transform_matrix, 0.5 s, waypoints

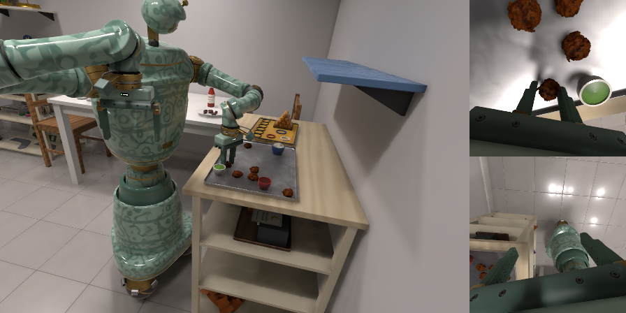R 363 -326 220, 0 0 -100, -82 -58 0, 110. L 445 26 24, -1 1 -100, -21 -98 -1, 36. Base. Camera 852 -699 460, -42 80 -44, 86 50 8
right matrix: 0.579 -0.815 -0.004 0.363 -0.815 -0.579 -0.001 -0.326 -0.001 0.004 -1.000 0.220; gripper: 0.110
left matrix: 0.977 -0.214 -0.005 0.445 -0.214 -0.977 0.008 0.026 -0.007 -0.007 -1.000 0.024; gripper: 0.036
base: 0.000 0.000 0.000

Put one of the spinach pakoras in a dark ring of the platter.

right matrix: 0.579 -0.815 -0.004 0.363 -0.815 -0.579 -0.002 -0.326 -0.001 0.004 -1.000 0.220
left matrix: 0.975 -0.223 -0.006 0.445 -0.223 -0.975 0.008 0.030 -0.008 -0.007 -1.000 0.044; gripper: 0.033
